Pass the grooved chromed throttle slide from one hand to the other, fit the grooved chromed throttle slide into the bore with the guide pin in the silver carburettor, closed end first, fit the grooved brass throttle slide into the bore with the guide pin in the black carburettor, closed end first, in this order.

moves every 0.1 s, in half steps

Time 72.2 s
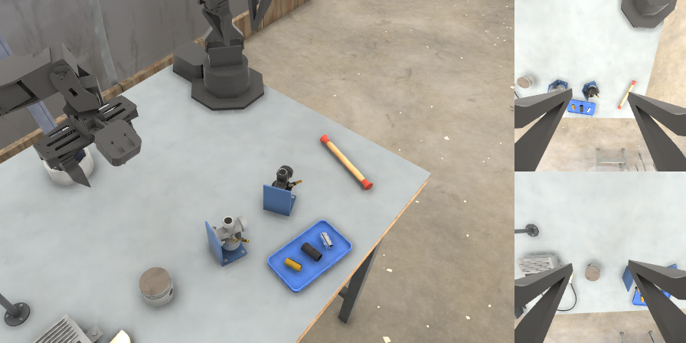C549 R441632362499600499566501575066 L496604422500600501566499575066

R498478499502500494500 L499492502496500498485
L502496494496502500500
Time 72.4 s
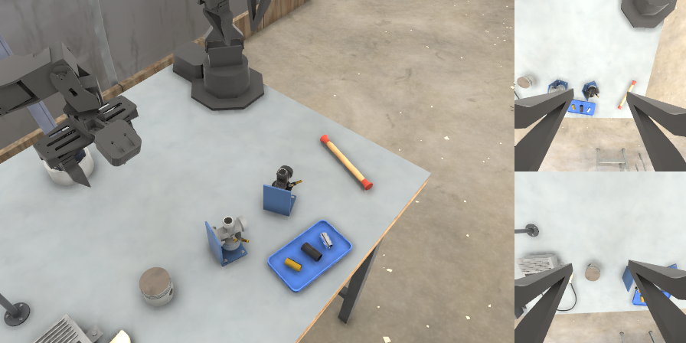C549 R441632362499600499566501575066 L496604422500600501566499575058

L508504482492504499474
L519520456489510500500
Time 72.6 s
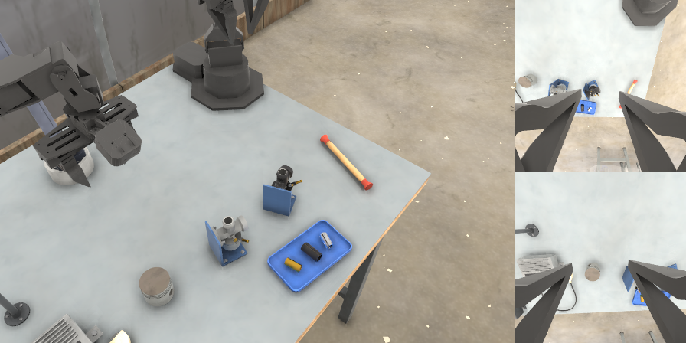C549 R441632362499600499566501575066 L497604420500600499567501575040

L530542428489514500479
L539566408489518500500
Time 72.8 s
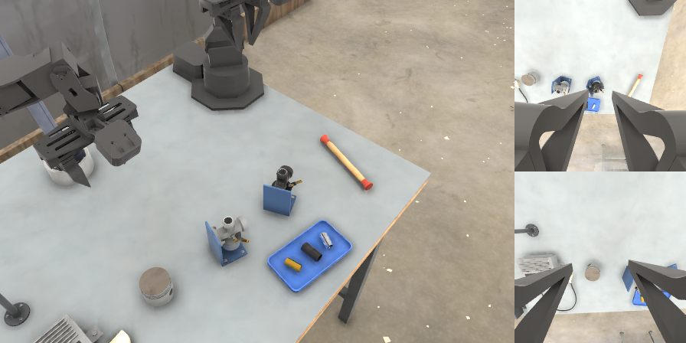C549 R441632362499600499566501575066 L499608415500600496570503572024

L548582397487520499500
L553592394487522499500
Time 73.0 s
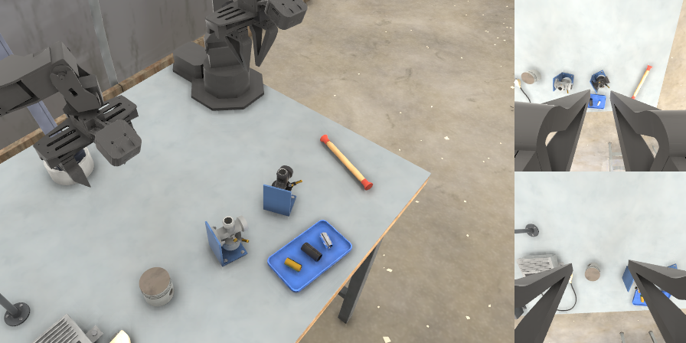C549 R441632362499600499566501575066 L502614407500600493574505567024

L560596395487522499500
L560598399487520499500
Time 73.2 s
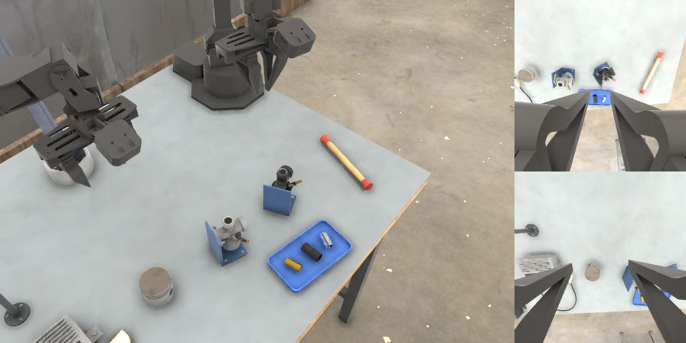C549 R441632362499600499566501575066 L507621399500599490578506562024

L563602403487520499500
L563608407486520498500
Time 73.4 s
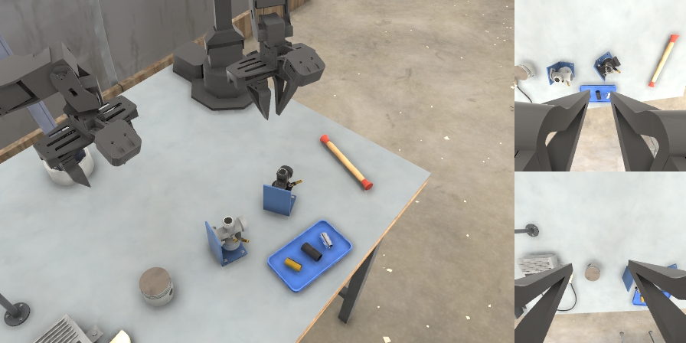C549 R441632362499600499566501575066 L512629392500599487582508557024

L565612412486520496500
L567612418484518496500
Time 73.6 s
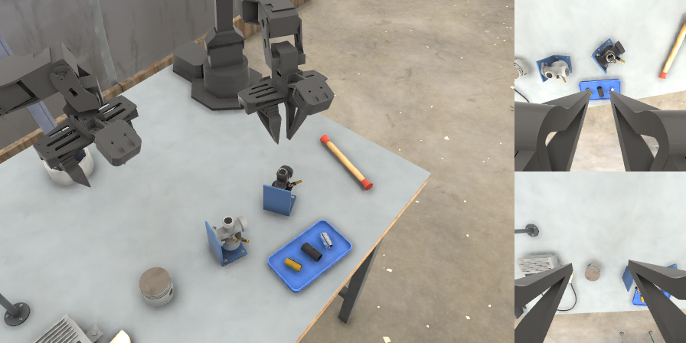C549 R441632362499600499566501575066 L516638385500599483585509552024

L569612425485518494500
L571612430485518494500
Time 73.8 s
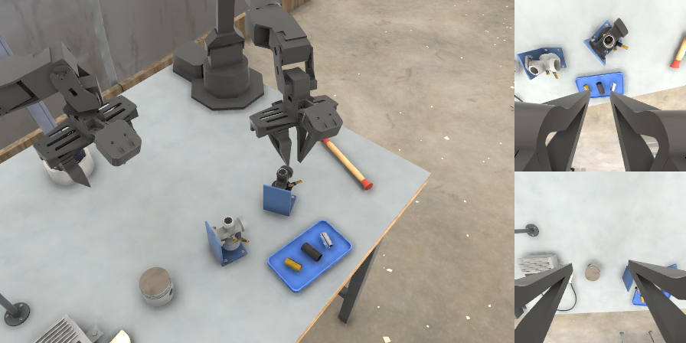C549 R441632362499600499566501575066 L522647379500598480588509547024

L574614433486516492500
L573616440486516492500
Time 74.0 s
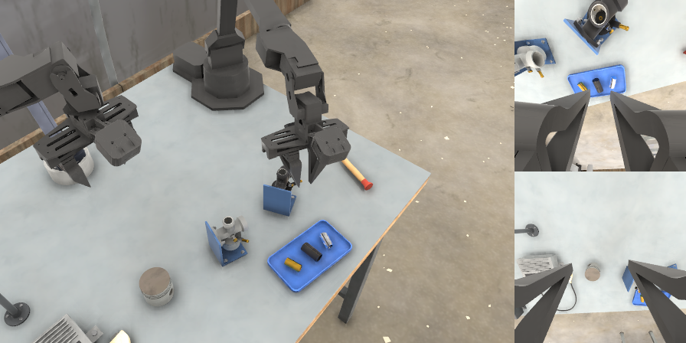C549 R441632362499600499566501575066 L527656374501597477590509543024

L570614447486514492500
L559600458486512492500
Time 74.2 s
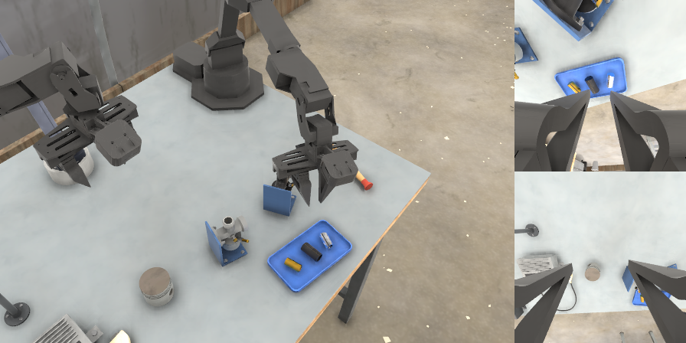C549 R441632362499600499566501575066 L531663371502597475592508539024

L545586471490508493500
L527564481493504495500
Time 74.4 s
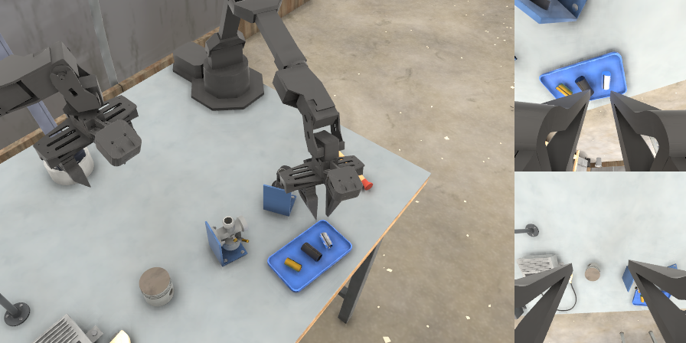C549 R441632362499600499566501575066 L536672368503596472593507536024

L513544490
L505522493
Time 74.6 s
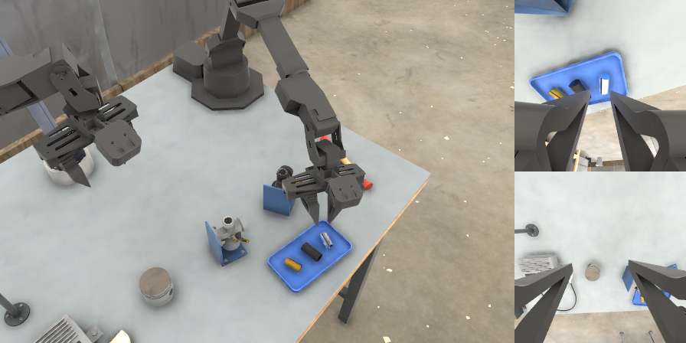C549 R441632362499600499566501575066 L536675368504596471593507536024

hold
hold
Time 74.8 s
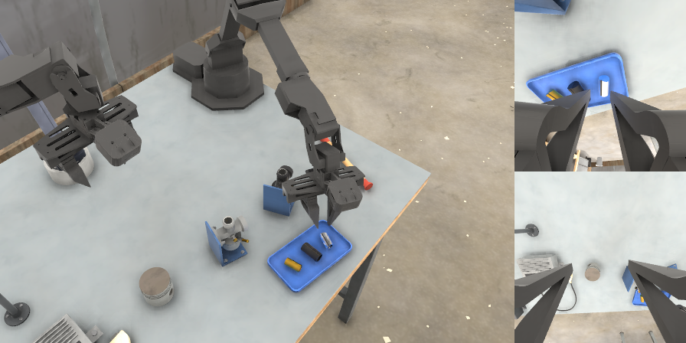C549 R441632362499600499566501575066 L537677368504596471593507536024

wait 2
L506500496497498503500
L512506492498494506500
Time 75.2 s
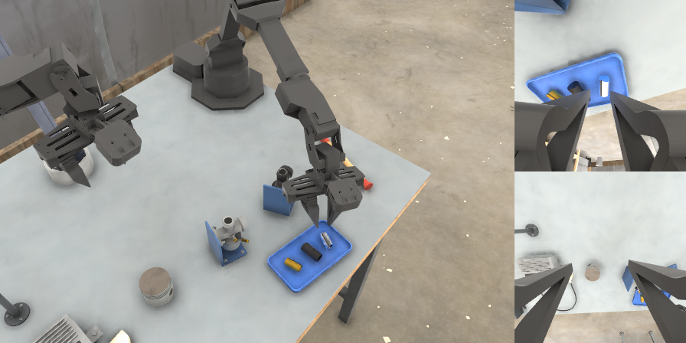C549 R441632362499600499566501575066 L537677368504596471593507536024

L517516492498490510500
L518520488498488510500
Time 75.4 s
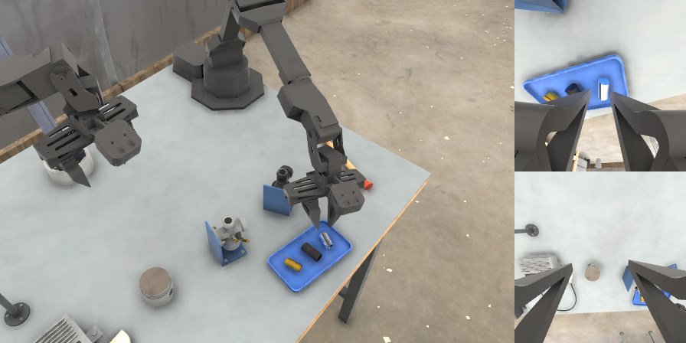C549 R441632362499600499566501575066 L537679368502596472592509537024

L515522491499490508500
L509520493
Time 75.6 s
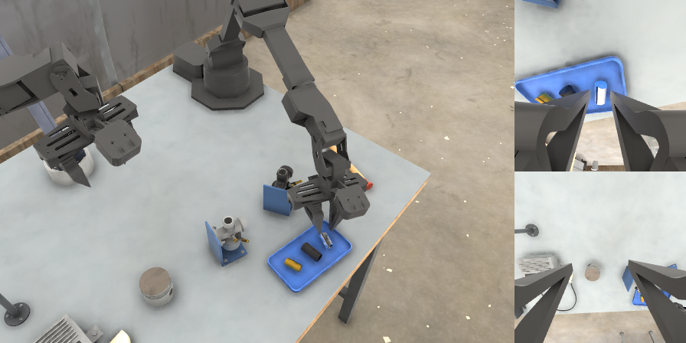C549 R441632362499600499566501575066 L538682367500596472591512540024

L506516496
L504508495
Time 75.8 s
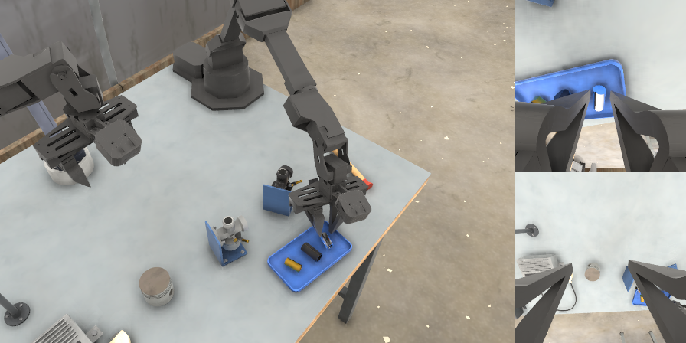C549 R441632362499600499566501575066 L538684367499596473590513541024

hold
L503500499
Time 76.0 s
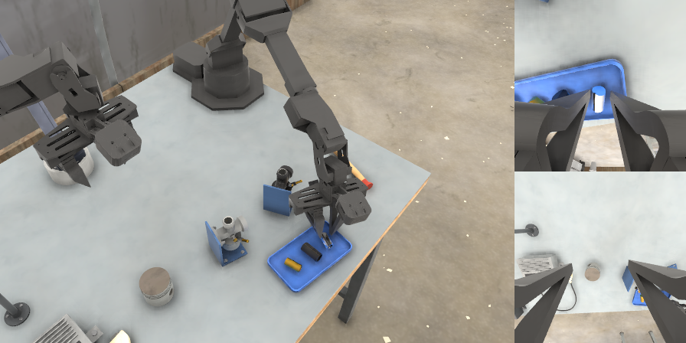C549 R441632362499600499566501575066 L539685367499596472590513541024

hold
hold
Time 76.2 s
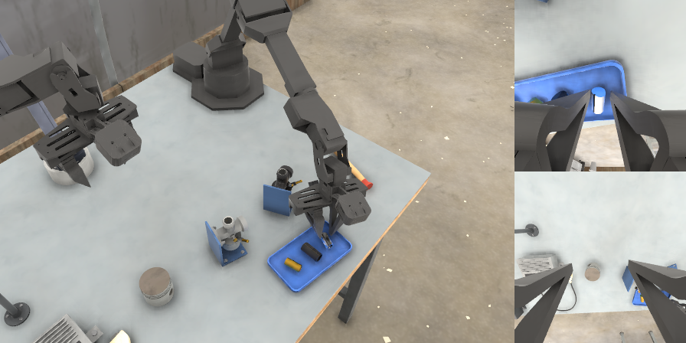C549 R441632362499600499566501575066 L539686367499596472590513541024

hold
L502494494497500501497
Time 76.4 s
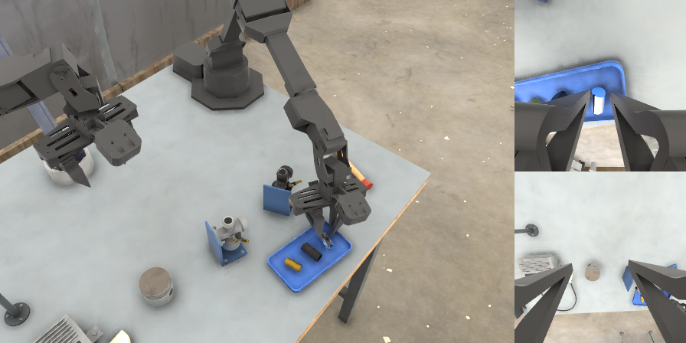C549 R441632362499600499566501575066 L539686367499596472590513541024

hold
L501492492495498502500
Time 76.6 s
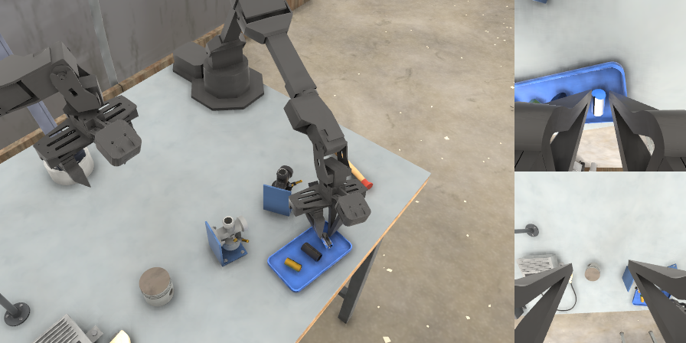C549 R441632362499600499566501575066 L538686367499596472590513541021

hold
hold
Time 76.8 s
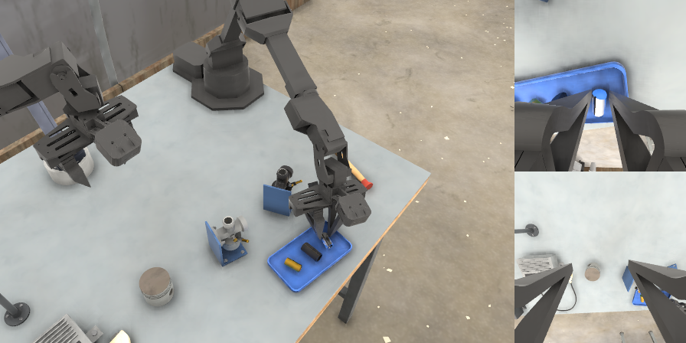C549 R441632362499600499566501575066 L538686367498596472590514542021

hold
hold
L505488493496500498479
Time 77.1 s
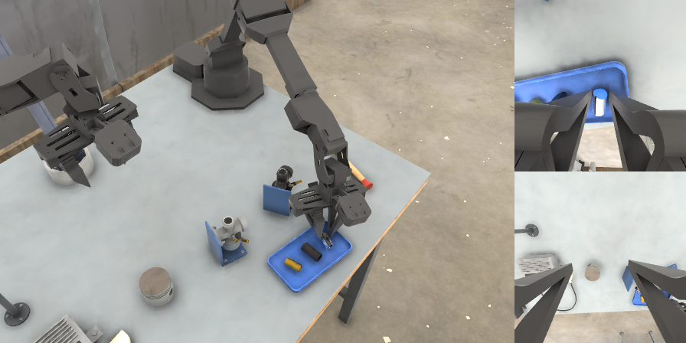C549 R441632362499600499566501575066 L538686367498596471590514542020

hold
hold
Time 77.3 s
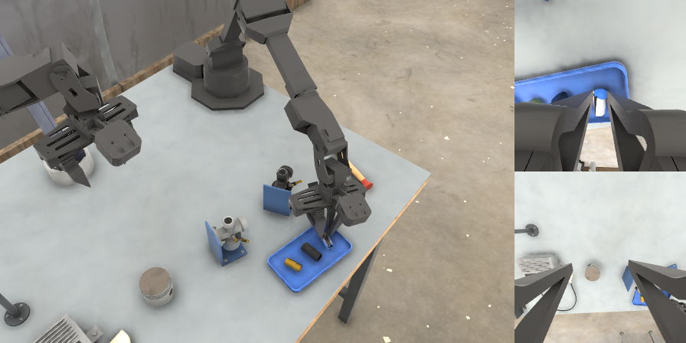C549 R441632362499600499566501575066 L538686367498596471590514542015

hold
L505476493494500498500
L507456490491500496500
L504432484485500494500
L499406482481502490500
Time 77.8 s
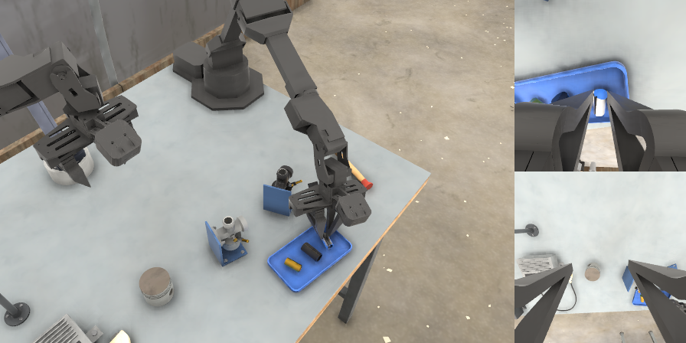C549 R441632362499600499566501575066 L538686367498596471590515542015

R498472499501500492488 L483380473471504488500
R499462497499502487500 L459364463461506485500
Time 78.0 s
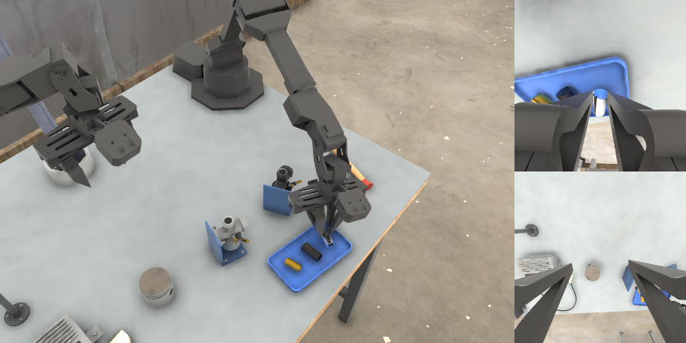C549 R441632362499600499566501575066 L538683366499595468590514541015

R504456495497506477474 L434362457452508484500
R512452492492510466500 L413364454448510485500
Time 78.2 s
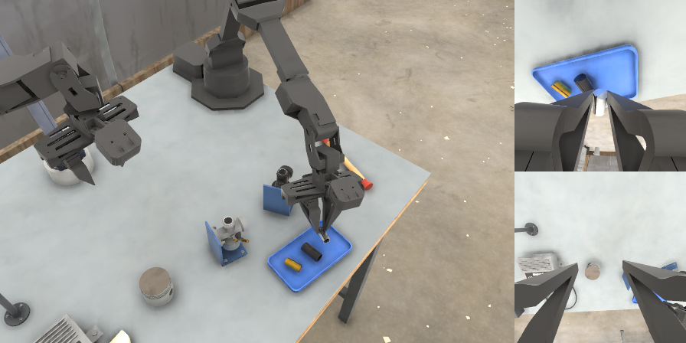C549 R442632362500600498566501575048 L534676364502592460591515538015

R520448489490510457480 L398366459444510483500
R527446488488510451500 L387370463442510484500
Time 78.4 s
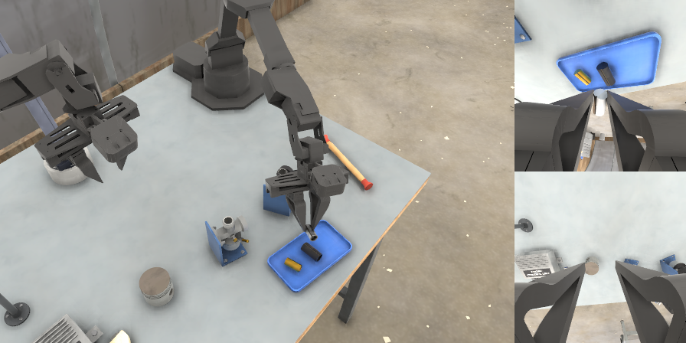C549 R444632361508600494569499573031 L527670361503586450593516534015

R531446487486508446500 L380376471442508484500
R531446487486508446500 L373386477441508486500
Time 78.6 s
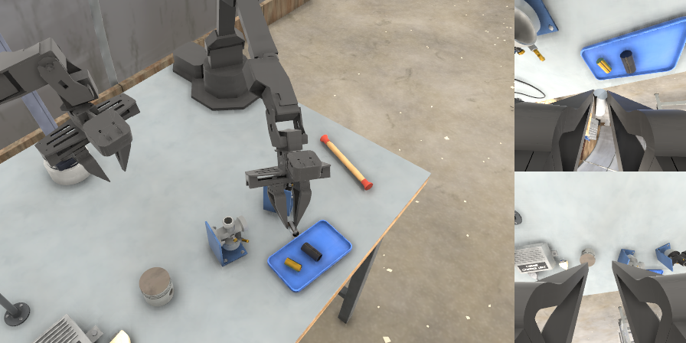C549 R446631360519598490570494571028 L518664358505579439594517530015

R531442489487504444500 L370392489441508486500
R528438490487500443500 L370396499440508488500
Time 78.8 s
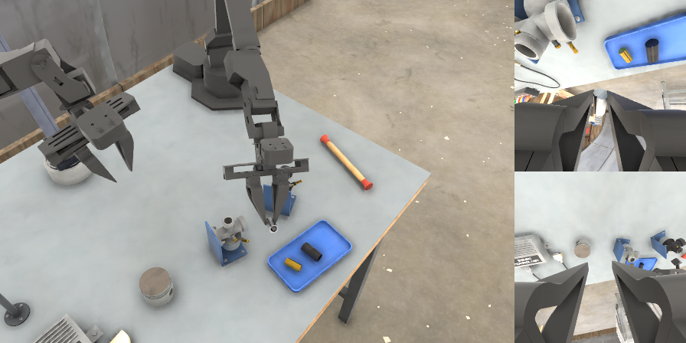C549 R449630360530594485571489570028 L508659357506570429595517525015

R522438494489498448500 L385404506446506490500
R514440497492496457500 L414414509457504493500
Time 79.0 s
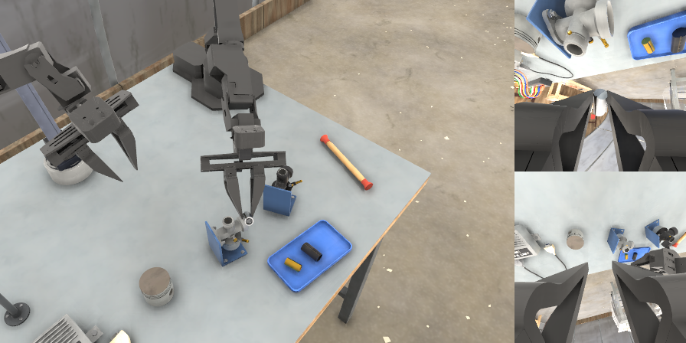C549 R452629359542589481569483571028 L499655357507560420596517521015

R507442499496496468500 L443426511467502495500
R503444499498494473500 L460434511474502495500
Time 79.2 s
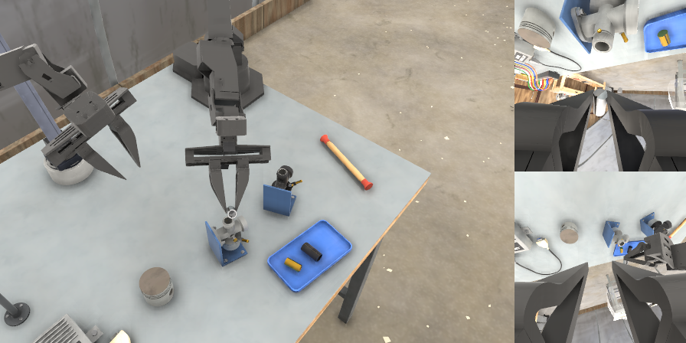C549 R453628359548585480567480572028 L493652357506554416597517519015

R503446499499496476500 L467438512476502496500
R500446500499496476500 L465438511476504496500
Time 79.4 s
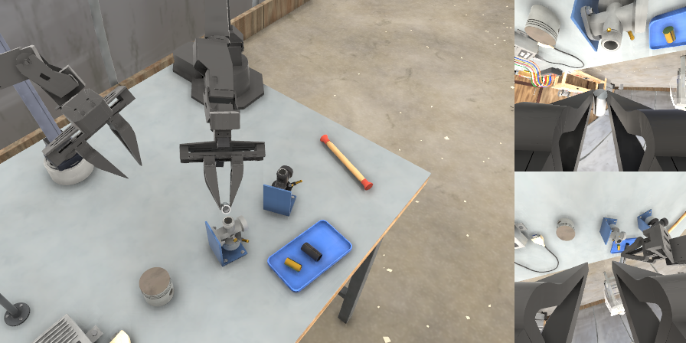C549 R454627360552583479565478573028 L491651358507551414597517518015

R500446500499496476500 L461436510475506498500
R501442503498492473500 L453428515471506496500
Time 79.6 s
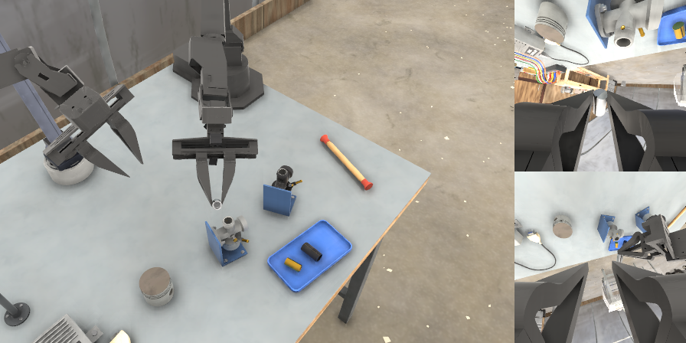C549 R455627360555581479563476574028 L488649359507548412597517517015

R503436508498488464500 L434414527461508494500
R505428515495482455500 L421402538453510493500
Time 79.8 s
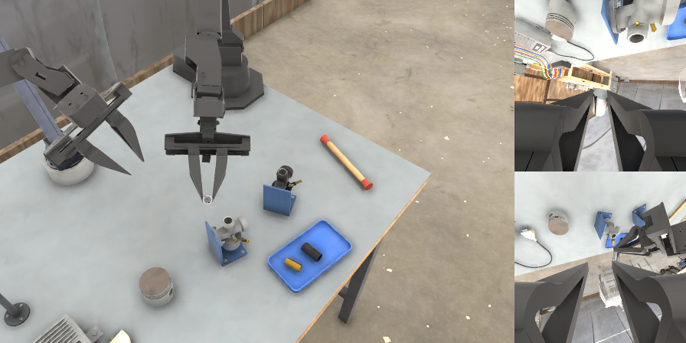C549 R456625360560578479560474575028 L485647360506543410598517514015

R501424524495478450500 L417396547450508494500
R498422532495474450500 L427400549454508496500
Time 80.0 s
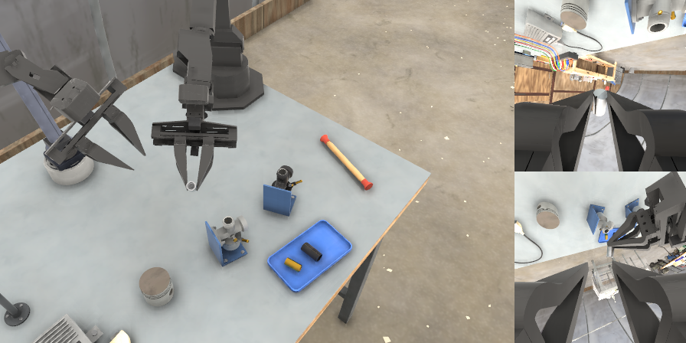C549 R457623362568570480554470579028 L478642363504532405598516509015

R494428534495472455500 L443412548462506497500
R499444532497472462500 L459426539470504500500
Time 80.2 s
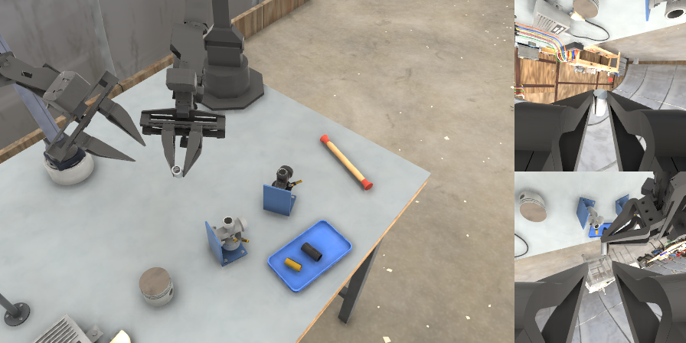C549 R457621365577562484545466583028 L473637366502524403599515506015

R509468525498478473500 L474440530476502501500
R520486515499484482500 L484450522
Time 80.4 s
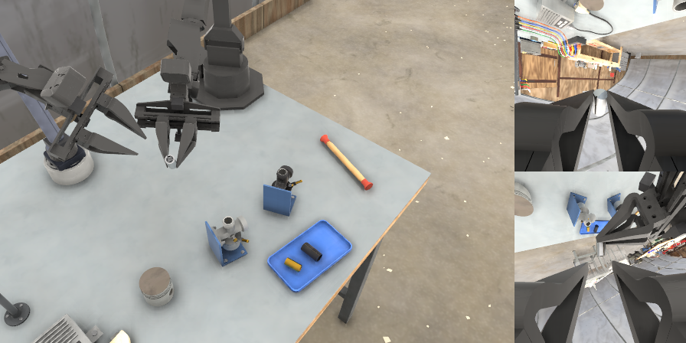C549 R458620367582557489537464586028 L470635368501519402599515504015

R524488506
R522492499
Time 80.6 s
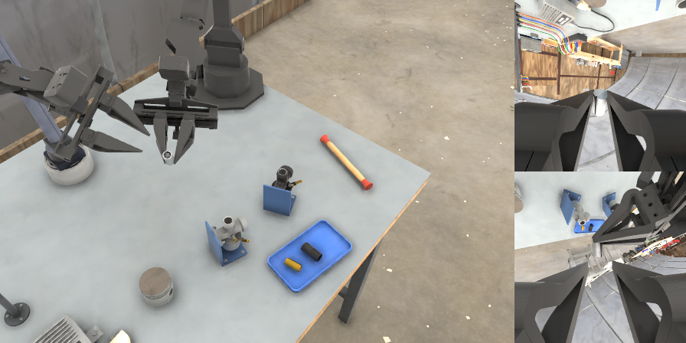C549 R459620368584554491533463587028 L469634369501517401599516504015

hold
R512492498
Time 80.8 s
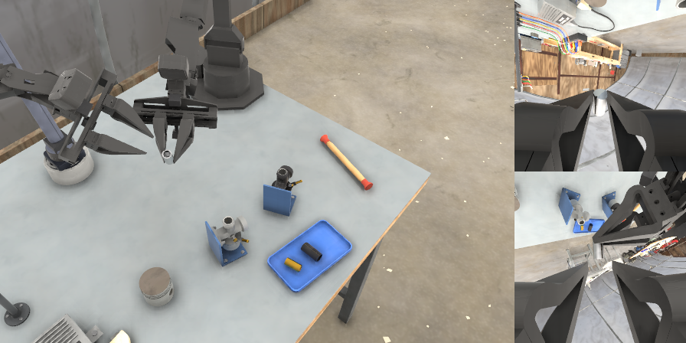C549 R460621368584554491532464587028 L469634369501517401599516504015

hold
R506482500500500494500
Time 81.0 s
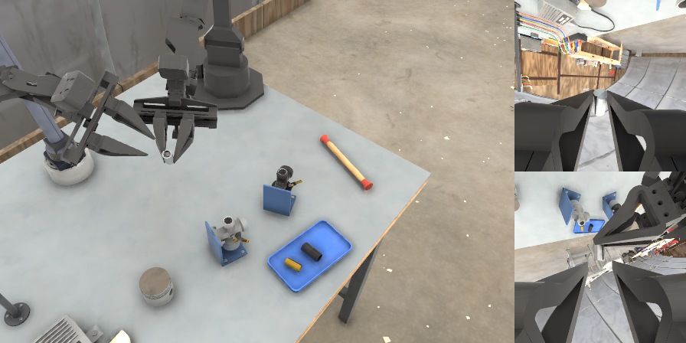C549 R461622368584554491533464587028 L469634369501517401599516504015

hold
R504480500
